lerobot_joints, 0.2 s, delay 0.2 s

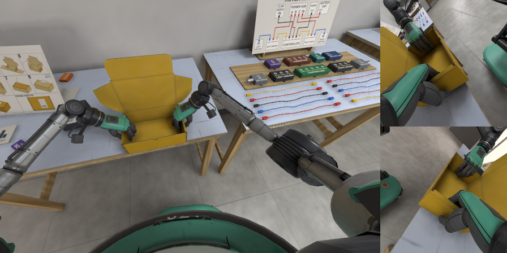R joints 46 16 -48 69 74 -76 -70, 488 -10 804, 1 1 -100, -17 98 1, 3, tips 15 40 122, 19 58 124, 4 58 124, -12 59 120, -27 58 109. L joints 23 46 -25 92 82 -74 -66, 445 233 811, 1 0 -100, -17 99 0, 3, tips 15 -38 123, 22 -55 126, 3 -56 125, -13 -57 121, -28 -57 110. Torso joints 292. Base. Head -5 50. Camera 106 -8 1337, 58 -5 -81, -9 -100 1
{"right_j1.pos": 46.4, "right_j2.pos": 16.0, "right_j3.pos": -47.5, "right_j4.pos": 68.8, "right_j5.pos": 73.8, "right_j6.pos": -76.4, "right_j7.pos": -69.8, "right_grip.pos": 3, "right_thumb_x.pos": 15.4, "right_thumb_y.pos": 40.3, "right_thumb_z.pos": 121.8, "right_index_x.pos": 18.5, "right_index_y.pos": 57.9, "right_index_z.pos": 124.3, "right_middle_x.pos": 4.5, "right_middle_y.pos": 58.3, "right_middle_z.pos": 124.0, "right_ring_x.pos": -12.1, "right_ring_y.pos": 58.7, "right_ring_z.pos": 120.2, "right_little_x.pos": -27.4, "right_little_y.pos": 58.2, "right_little_z.pos": 109.4, "left_j1.pos": 22.7, "left_j2.pos": 45.6, "left_j3.pos": -24.8, "left_j4.pos": 91.7, "left_j5.pos": 81.6, "left_j6.pos": -74.4, "left_j7.pos": -66.4, "left_grip.pos": 3, "left_thumb_x.pos": 15.4, "left_thumb_y.pos": -38.0, "left_thumb_z.pos": 122.8, "left_index_x.pos": 22.0, "left_index_y.pos": -55.5, "left_index_z.pos": 125.8, "left_middle_x.pos": 3.5, "left_middle_y.pos": -56.4, "left_middle_z.pos": 125.0, "left_ring_x.pos": -12.7, "left_ring_y.pos": -57.2, "left_ring_z.pos": 120.6, "left_little_x.pos": -27.9, "left_little_y.pos": -56.5, "left_little_z.pos": 109.8, "t1.pos": 292.1, "forward.pos": 0.0, "left.pos": 0.0, "turn_left.pos": 0.0, "pan.pos": -4.9, "tilt.pos": 49.9}

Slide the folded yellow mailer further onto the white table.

{"right_j1.pos": 46.1, "right_j2.pos": 15.4, "right_j3.pos": -48.0, "right_j4.pos": 66.9, "right_j5.pos": 73.3, "right_j6.pos": -75.7, "right_j7.pos": -70.4, "right_grip.pos": 0, "right_thumb_x.pos": 20.6, "right_thumb_y.pos": 74.5, "right_thumb_z.pos": 101.7, "right_index_x.pos": 20.1, "right_index_y.pos": 35.9, "right_index_z.pos": 114.0, "right_middle_x.pos": 4.8, "right_middle_y.pos": 47.7, "right_middle_z.pos": 119.2, "right_ring_x.pos": -11.8, "right_ring_y.pos": 55.7, "right_ring_z.pos": 119.3, "right_little_x.pos": -26.7, "right_little_y.pos": 56.7, "right_little_z.pos": 109.0, "left_j1.pos": 23.1, "left_j2.pos": 45.9, "left_j3.pos": -24.5, "left_j4.pos": 91.7, "left_j5.pos": 81.7, "left_j6.pos": -74.8, "left_j7.pos": -65.8, "left_grip.pos": 0, "left_thumb_x.pos": 21.0, "left_thumb_y.pos": -75.1, "left_thumb_z.pos": 101.0, "left_index_x.pos": 18.7, "left_index_y.pos": -29.2, "left_index_z.pos": 111.7, "left_middle_x.pos": 4.6, "left_middle_y.pos": -44.1, "left_middle_z.pos": 118.8, "left_ring_x.pos": -11.5, "left_ring_y.pos": -53.7, "left_ring_z.pos": 119.4, "left_little_x.pos": -26.8, "left_little_y.pos": -52.4, "left_little_z.pos": 108.6, "t1.pos": 291.6, "forward.pos": 0.0, "left.pos": 0.1, "turn_left.pos": 0.0, "pan.pos": -4.9, "tilt.pos": 49.9}
